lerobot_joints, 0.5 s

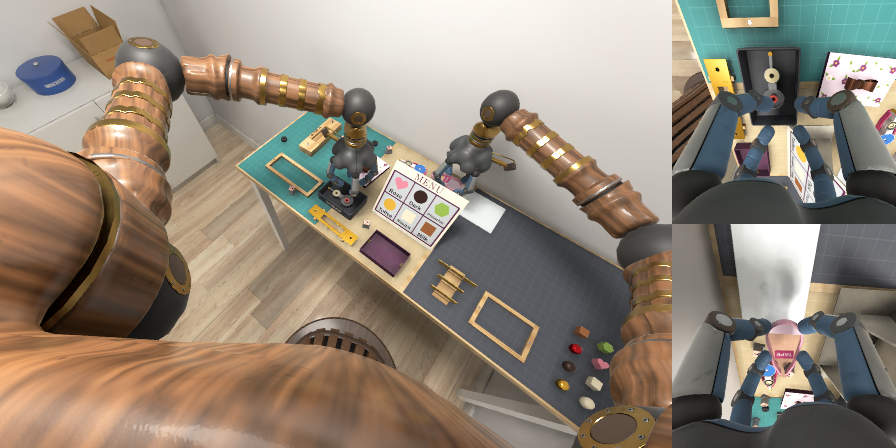R joints 38 67 -86 88 67 -93 -69, 735 -182 86, -1 -1 -100, -46 89 0, 58, tips 0 -38 178, 39 1 178, 2 40 178, -39 -2 178. L joints 41 85 -107 111 79 -76 -85, 611 140 104, 0 0 -100, 92 39 0, 49, tips 0 34 179, 34 0 179, 0 -35 179, -34 0 179. Torso joints 417. Camera 100 20 791, 44 15 -88, 32 -95 0
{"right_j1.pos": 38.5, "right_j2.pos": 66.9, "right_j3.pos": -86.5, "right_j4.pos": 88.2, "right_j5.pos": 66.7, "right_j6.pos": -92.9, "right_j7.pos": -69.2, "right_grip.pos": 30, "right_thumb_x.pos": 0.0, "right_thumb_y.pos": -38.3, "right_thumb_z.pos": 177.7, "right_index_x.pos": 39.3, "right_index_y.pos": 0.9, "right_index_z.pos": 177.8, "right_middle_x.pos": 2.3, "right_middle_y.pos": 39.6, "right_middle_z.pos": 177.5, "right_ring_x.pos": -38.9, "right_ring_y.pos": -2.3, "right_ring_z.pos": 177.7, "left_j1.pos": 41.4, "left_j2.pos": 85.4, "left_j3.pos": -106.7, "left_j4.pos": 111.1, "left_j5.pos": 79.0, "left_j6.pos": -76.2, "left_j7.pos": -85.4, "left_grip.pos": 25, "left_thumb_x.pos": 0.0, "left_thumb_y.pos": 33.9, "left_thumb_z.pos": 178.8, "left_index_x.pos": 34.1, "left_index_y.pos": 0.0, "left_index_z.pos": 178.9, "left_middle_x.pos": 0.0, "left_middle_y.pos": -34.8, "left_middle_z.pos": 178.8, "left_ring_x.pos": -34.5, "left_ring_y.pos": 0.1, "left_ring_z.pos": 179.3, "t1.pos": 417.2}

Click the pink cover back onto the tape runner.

{"right_j1.pos": 21.7, "right_j2.pos": 68.7, "right_j3.pos": -83.1, "right_j4.pos": 69.8, "right_j5.pos": 67.5, "right_j6.pos": -88.9, "right_j7.pos": -72.5, "right_grip.pos": 22, "right_thumb_x.pos": 0.0, "right_thumb_y.pos": -24.3, "right_thumb_z.pos": 171.7, "right_index_x.pos": 18.2, "right_index_y.pos": -7.5, "right_index_z.pos": 168.8, "right_middle_x.pos": -7.7, "right_middle_y.pos": 18.5, "right_middle_z.pos": 168.5, "right_ring_x.pos": -17.9, "right_ring_y.pos": 8.4, "right_ring_z.pos": 168.7, "left_j1.pos": 41.4, "left_j2.pos": 85.3, "left_j3.pos": -106.7, "left_j4.pos": 111.2, "left_j5.pos": 79.0, "left_j6.pos": -76.2, "left_j7.pos": -85.4, "left_grip.pos": 25, "left_thumb_x.pos": 0.0, "left_thumb_y.pos": 33.2, "left_thumb_z.pos": 178.9, "left_index_x.pos": 34.3, "left_index_y.pos": 0.0, "left_index_z.pos": 178.9, "left_middle_x.pos": 0.7, "left_middle_y.pos": -34.8, "left_middle_z.pos": 178.8, "left_ring_x.pos": -34.5, "left_ring_y.pos": 0.4, "left_ring_z.pos": 179.2, "t1.pos": 417.1}
